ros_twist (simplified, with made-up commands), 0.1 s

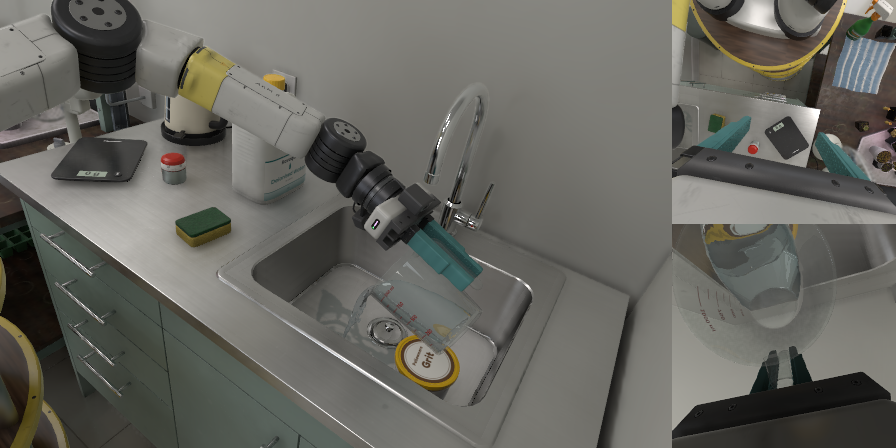R 660 -612 302, -1 -94 -34, 100 -1 -1, 20. L 403 152 537, 0 0 -100, 0 100 0, 110. Camera 153 -731 681, 69 46 -56, 62 -77 12

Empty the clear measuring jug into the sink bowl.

right_twist: {linear: {x: 0.002, y: 0.033, z: 0.013}, angular: {x: -0.25, y: -0.01, z: 0.00}}
right_gripper: {position: 0.000}
left_twist: {linear: {x: 0.000, y: 0.000, z: 0.000}, angular: {x: 0.00, y: 0.00, z: 0.00}}
left_gripper: {position: 0.110}
